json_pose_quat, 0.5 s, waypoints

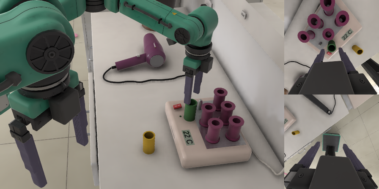R 390 19 352, 0 0 -100, 0 -100 0, 80. L 401 504 142, 0 0 -100, -4 -100 0, 48. Camera 653 -178 721, -41 66 -63, 85 53 0
{"right": {"position": [0.390, 0.019, 0.352], "rotation": [0.000, 1.000, 0.000, -0.001], "gripper": 0.080}, "left": {"position": [0.401, 0.504, 0.142], "rotation": [0.001, 1.000, -0.020, 0.002], "gripper": 0.048}}

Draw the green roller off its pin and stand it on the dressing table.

{"right": {"rotation": [0.000, 1.000, 0.000, 0.000]}, "left": {"position": [0.401, 0.504, 0.099], "rotation": [0.000, 1.000, -0.020, 0.002], "gripper": 0.045}}
